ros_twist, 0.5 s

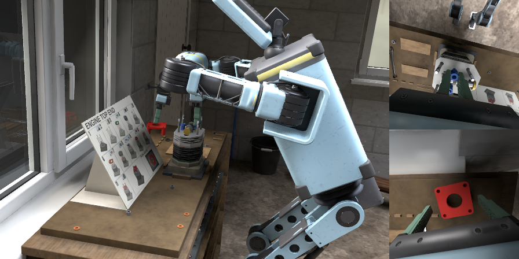R 654 -464 98, 17 4 -98, 21 -98 0, 108. L 386 -60 219, -1 0 -100, -1 100 0, 16. Base. Camera 128 1473 665, 16 -94 -29, -98 -19 7

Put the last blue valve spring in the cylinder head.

right_twist: {linear: {x: 0.000, y: 0.000, z: 0.000}, angular: {x: 0.00, y: 0.00, z: 0.00}}
right_gripper: {position: 0.108}
left_twist: {linear: {x: 0.000, y: 0.000, z: -0.032}, angular: {x: 0.00, y: 0.00, z: 0.00}}
left_gripper: {position: 0.000}
cmd_vel: {linear: {x: 0.000, y: 0.000}, angular: {z: 0.000}}
